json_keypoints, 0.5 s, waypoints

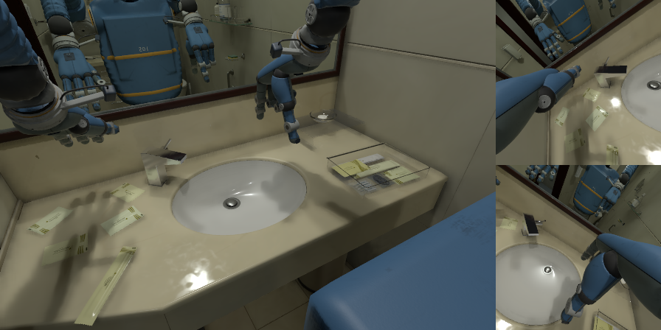R 705 -168 239, 0 0 -100, 100 0 0, 110, tips 27 -18 196, 27 167 198, 11 70 122, -18 64 107. L 756 315 196, 0 0 -100, -100 0 0, 43, tips 92 -165 118, 46 -224 160, 8 -245 163, -30 -232 155. Camera 99 212 557, 76 -36 -54, -45 -89 -4
{"right": {"points": [705.4, -168.1, 359.1, 640.1, -168.3, 239.2, 770.2, -168.4, 239.0], "thumb": [26.5, -17.8, 196.2], "index": [26.9, 166.7, 197.5], "middle": [10.8, 69.9, 121.6], "ring": [-18.4, 64.2, 106.9]}, "left": {"points": [756.4, 315.5, 316.0, 724.5, 315.3, 196.1, 787.8, 315.3, 195.9], "thumb": [91.9, -165.4, 118.3], "index": [46.1, -224.4, 160.3], "middle": [7.8, -245.0, 162.6], "ring": [-30.3, -231.5, 155.2]}}

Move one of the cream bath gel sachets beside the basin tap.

{"right": {"points": [683.1, -191.0, 342.3, 652.8, -191.3, 215.3, 752.8, -176.8, 232.9], "thumb": [26.5, -2.6, 197.7], "index": [26.0, 140.2, 200.0], "middle": [11.0, 69.8, 119.8], "ring": [-18.5, 64.2, 106.6]}, "left": {"points": [790.5, 309.2, 319.2, 747.0, 329.9, 204.7, 810.0, 322.8, 197.3], "thumb": [91.6, -165.0, 118.9], "index": [46.8, -228.9, 154.0], "middle": [7.7, -244.6, 161.9], "ring": [-30.2, -230.9, 154.8]}}
